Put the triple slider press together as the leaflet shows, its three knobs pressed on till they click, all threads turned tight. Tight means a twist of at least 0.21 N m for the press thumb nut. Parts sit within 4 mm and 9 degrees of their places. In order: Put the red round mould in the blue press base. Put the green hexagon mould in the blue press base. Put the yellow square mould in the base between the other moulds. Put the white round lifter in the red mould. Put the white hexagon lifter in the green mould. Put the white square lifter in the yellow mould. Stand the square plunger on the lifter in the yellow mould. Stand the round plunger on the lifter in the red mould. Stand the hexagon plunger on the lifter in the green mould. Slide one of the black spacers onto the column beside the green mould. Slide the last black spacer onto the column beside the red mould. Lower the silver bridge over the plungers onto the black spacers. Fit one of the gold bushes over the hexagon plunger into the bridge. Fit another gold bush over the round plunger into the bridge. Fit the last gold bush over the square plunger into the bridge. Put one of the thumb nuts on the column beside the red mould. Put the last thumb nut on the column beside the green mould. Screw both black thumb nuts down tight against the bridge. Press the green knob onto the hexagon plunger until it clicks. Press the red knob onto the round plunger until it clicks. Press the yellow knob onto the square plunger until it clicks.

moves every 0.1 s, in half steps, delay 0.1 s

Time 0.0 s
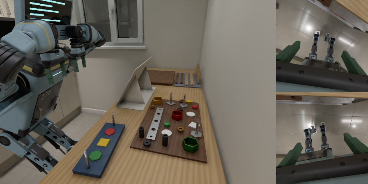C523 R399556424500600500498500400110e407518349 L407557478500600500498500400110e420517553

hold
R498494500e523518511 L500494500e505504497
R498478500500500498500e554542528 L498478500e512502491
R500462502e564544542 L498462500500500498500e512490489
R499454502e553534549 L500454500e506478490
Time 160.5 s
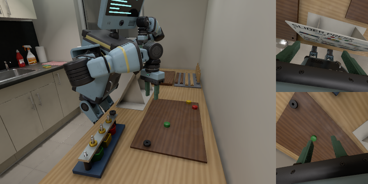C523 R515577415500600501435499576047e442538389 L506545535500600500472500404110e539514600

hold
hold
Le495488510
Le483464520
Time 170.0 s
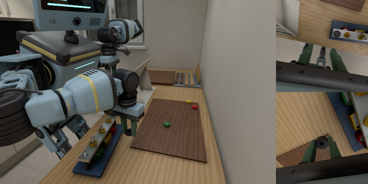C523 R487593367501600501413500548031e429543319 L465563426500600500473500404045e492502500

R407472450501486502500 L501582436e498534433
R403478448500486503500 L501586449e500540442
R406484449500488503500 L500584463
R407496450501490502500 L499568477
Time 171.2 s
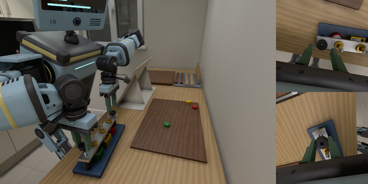C523 R452592348500600502406500534031e386543307 L465589410500600500473500404045e493515480

R502500496498500501500 L500514500
R502502493 L500524500
R502506496 L500528500500502500500
R502508499 L500528500
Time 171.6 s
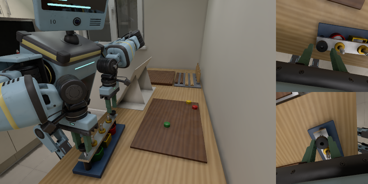C523 R453593347500600501406499534031e386543307 L465593410500600500472500404045e493517479

R500510500 L500524500
R500512500 L500518500
R500514500 L500512500
R500514500
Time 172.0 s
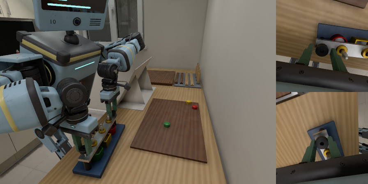C523 R453595347500600501406499534031e386544307 L465598410500600500472500404045e494520478

R500512500 L500500500
R500510500
R500506500
hold
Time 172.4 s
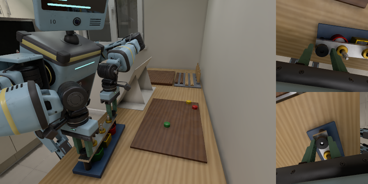C523 R453598347500600501406499534031e386544307 L465598410500600500472500404045e494520478

hold
R500504500500528500490 L500500500500526500477e500500500
R500504500500558500500 L500500500500556500500
R500504500498582501500 L502500499500582500500
R500504500498598501500e500496500 L502500499500598500500e508516501
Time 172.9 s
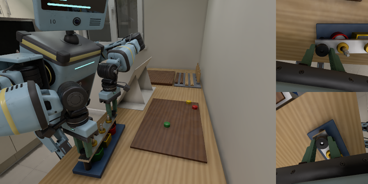C523 R453598347500600501415499553030e386544307 L465598410500600500453500412031e494521478

R500504500500608500500 L500500497500606500500
R498504501500610500500 L500500497500606500491
R498504501500608500500 L500500497500606500500e505516503
R498504501500606500500 L500500497500606500500
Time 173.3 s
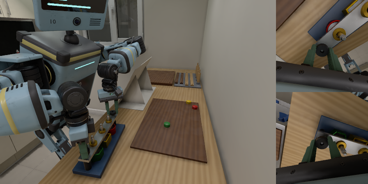C523 R453598347500600501477499597030e386544307 L465598411500600500405500470030e496525479

R498504501500606500500 L497500497500606500500e503512500
R498504501498608501500 L497500497500608500500
R498504501498610501500 L497500497498608501500e503512500
R498504501500610500500e503494500 L497500497498608501500
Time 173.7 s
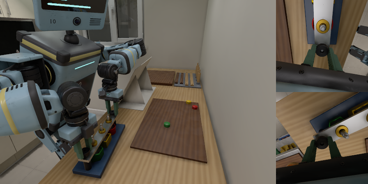C523 R453598347500600501554499584030e386544307 L465598411500600500412500548030e496528479

R498504501500608500500 L496500498500606500500
R498504501500608500500 L496500498498606501500
R498504501500608500500 L496502498498608501500e502514499
R498504501500608500500 L496502498500606500500
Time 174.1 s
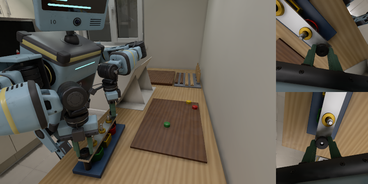C523 R453598347500600500598500518030e386544307 L465598410500600500475500597030e497531480

R500504500500608500500 L494502500500606500500
R500504500500600500500 L494502500500608500500e501506502
R500504500500564500500 L496502501501608502500
R500504500500524500500 L496502501501608502500
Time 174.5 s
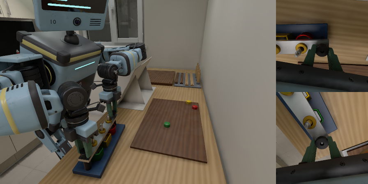C523 R453598347500600500582500443030e386544307 L465598410500600499552500585030e497533480

L496502501500608500500e503508503
L496502501500606500500
L497502503501606502500
L497502503500600500500e500506500
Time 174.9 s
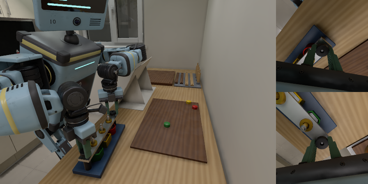C523 R453598347500600500576500435030e386544307 L465598410500600499598500521030e498535480

L497502503500562500500
L498502501501524502500
hold
hold
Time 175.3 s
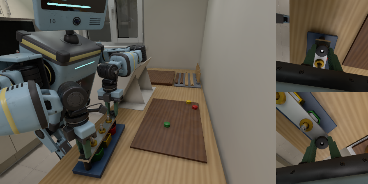C523 R453598347500600500576500435030e386544307 L465598410500600499596500473030e498536480

hold
Le496480495
Le495462497
Le493458498
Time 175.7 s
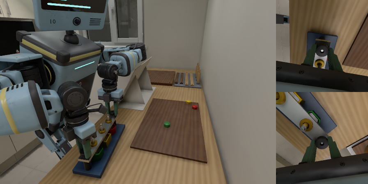C523 R453598347500600500576500435030e386544307 L465598410500600499596500473030e498534480

hold
hold
hold
R500500500 L500500500500500500500
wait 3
R500502500500482500510 L500500503500480500510
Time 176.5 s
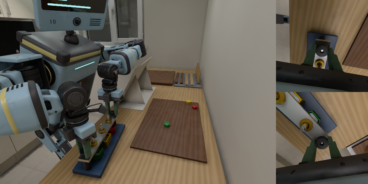C523 R453598347500600500576500435030e386544307 L465598410500600499596500472030e497529479

R501502502500458500509 L500500503502456499509
R500502503500428500500 L500500500501428502500e496490495
R500502500500406500500 L500502500501406502500
R500500500500398500500 L500500500500398500500e496486498
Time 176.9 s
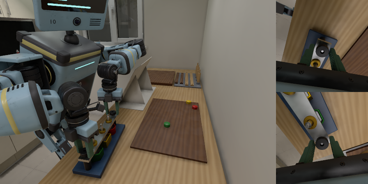C523 R453598348500600500592500462039e387544307 L465598410500600500600500504040e496528479

R500500500500396500500 L500498500500396500500
R500500500500394500500 L500500500500394500500e493482495
R500500500500392500500 L500502500500394500500
R500500500500394500500 L500500500500394500500e493478498
